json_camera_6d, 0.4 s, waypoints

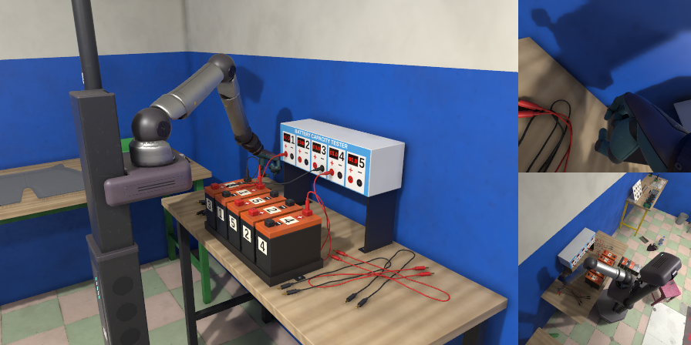R 54 22 1816, 14 98 14, 88 -19 45, 8, tips 17 31 106, 18 63 108, 6 43 74, -10 40 66, -21 39 59. Base. Camera 1502, -2 -95 -32
{"arm": {"position": [0.054, 0.022, 1.816], "rotation": [-0.463, -0.063, 0.884, 0.875, -0.188, 0.445], "gripper": 0.008, "thumb": [0.017, 0.031, 0.106], "index": [0.018, 0.063, 0.108], "middle": [0.006, 0.043, 0.074], "ring": [-0.010, 0.040, 0.066], "little": [-0.021, 0.039, 0.059]}, "base": [0.000, 0.000, 0.000]}

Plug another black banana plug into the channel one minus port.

{"arm": {"position": [0.073, 0.037, 1.864], "rotation": [-0.519, -0.321, 0.792, 0.855, -0.183, 0.486], "gripper": 0.008, "thumb": [0.017, 0.031, 0.107], "index": [0.018, 0.063, 0.108], "middle": [0.006, 0.044, 0.075], "ring": [-0.010, 0.040, 0.066], "little": [-0.021, 0.039, 0.059]}, "base": [0.000, 0.000, 0.000]}
